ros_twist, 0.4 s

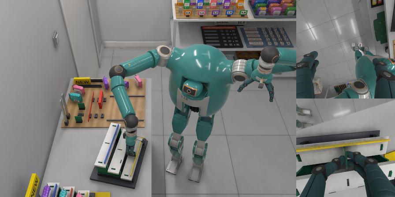R 555 -222 113, 14 1 -99, 98 12 14, 0, tips 0 -7 145, 12 7 147, -12 8 146. L 279 324 522, 0 0 -100, 0 -100 0, 126, tips 0 75 145, 12 -74 147, -12 -74 147. Base. Camera 1383 233 1543, -63 -27 -73, -37 93 -1

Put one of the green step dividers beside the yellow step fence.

right_twist: {linear: {x: 0.000, y: 0.000, z: 0.000}, angular: {x: 0.00, y: 0.00, z: 0.00}}
right_gripper: {position: 0.009}
right_thumb: {thumb_x: 0.000, thumb_y: -0.083, thumb_z: 0.044}
right_index: {index_x: 0.000, index_y: 0.079, index_z: 0.036}
right_middle: {middle_x: 0.000, middle_y: 0.075, middle_z: 0.033}
left_twist: {linear: {x: 0.000, y: 0.000, z: 0.000}, angular: {x: 0.00, y: 0.00, z: 0.00}}
left_gripper: {position: 0.126}
left_thumb: {thumb_x: 0.000, thumb_y: 0.000, thumb_z: 0.000}
left_index: {index_x: 0.000, index_y: 0.000, index_z: 0.000}
left_middle: {middle_x: 0.000, middle_y: 0.000, middle_z: 0.000}
cmd_vel: {linear: {x: 0.000, y: 0.000}, angular: {z: 0.000}}
